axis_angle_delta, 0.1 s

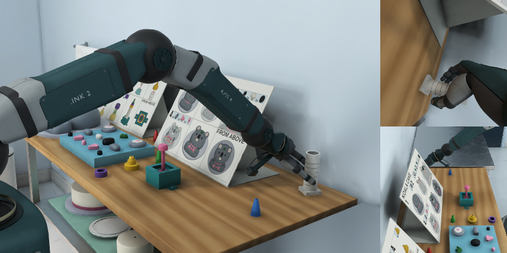R 860 -66 847, 50 -56 -66, 74 67 0, 49, tips 15 15 125, 21 78 126, 4 79 125. Base. Camera -116 -687 1285, 64 72 -27, 75 -66 1

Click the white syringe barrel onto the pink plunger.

position: 0.0 0.0 0.0; rotation: 0.47 0.53 -0.71 0.7; gripper: 4.9; thumb: 0.0 0.0 0.0; index: 0.0 0.0 0.0; middle: 0.0 0.0 0.0
base: 0.0 0.0 0.0
